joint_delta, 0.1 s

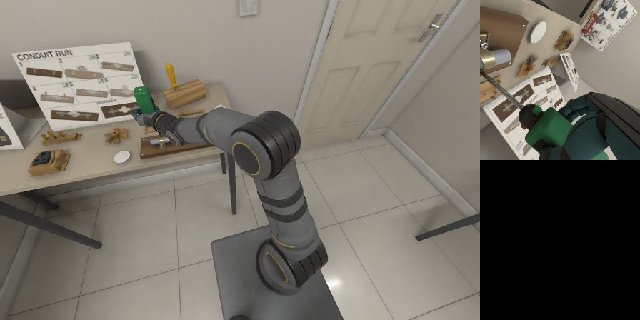R joints -18 24 13 101 -13 -28 -78, 603 302 167, 99 -1 -17, 1 100 1, 36, tips 12 15 104, 20 64 105, 5 64 105. Torso joints 463. Base. Head -16 53. Camera 11 139 577, 58 -16 -80, -27 -96 0

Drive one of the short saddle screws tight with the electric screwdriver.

R500500500499499506501485t502525493i499486497m500489497 B500500500 E499500
